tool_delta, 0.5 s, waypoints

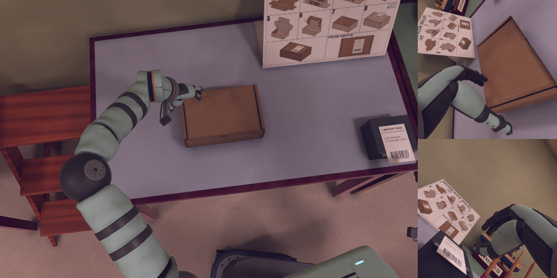R 529 934 214, -9 58 81, -6 -82 57, 27, tips 13 20 105, 18 59 105, 3 59 105. L -101 947 418, -16 99 1, -86 -14 -49, 81, tips 13 9 104, 17 -88 105, 4 -88 105. Base. Camera 1084, -3 95 31, 100 3 0

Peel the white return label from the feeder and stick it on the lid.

R499457556500500500499t500500499i500500500m500500501 L501500499500500500500t500500500i501500500m500500500 B500500500
